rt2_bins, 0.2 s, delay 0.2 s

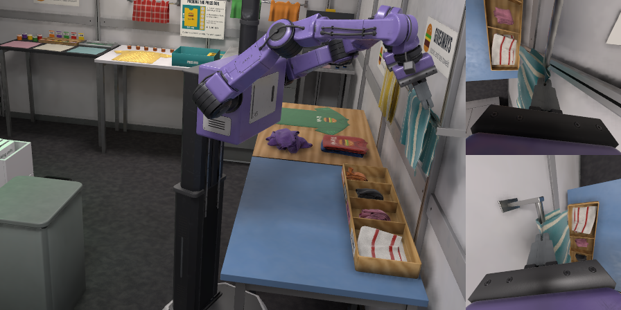R 686 -177 1351, 46 20 -87, -80 -33 -50, 2. L 611 -3 1349, 45 19 -87, 80 34 49, 3. Base. Camera 899 -1599 1709, -45 81 -37, 86 50 6

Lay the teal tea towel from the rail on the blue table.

0 128 128 129 128 128 128 246 127 128 128 128 128 128 244 128 128 128
